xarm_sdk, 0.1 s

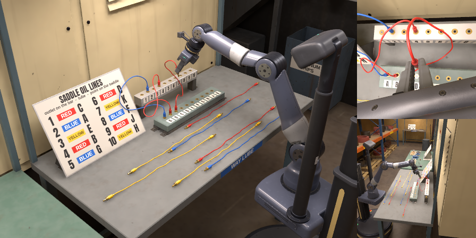R 675 186 1090, 44 24 -87, 48 -87 0, 10. Base. Camera -729 1206 1937, 68 -49 -54, -59 -81 0
arm.set_servo_cartesian([675.3, 186.5, 1090.1, -179.8, -29.9, 28.9])
arm.set_gripper_position(81)
base.move(0.0, 0.0, 0.0)

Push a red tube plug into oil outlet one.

arm.set_servo_cartesian([697.9, 245.2, 1095.4, -179.8, -35.5, 20.9])
arm.set_gripper_position(0)
base.move(-0.1, -0.1, 0.0)
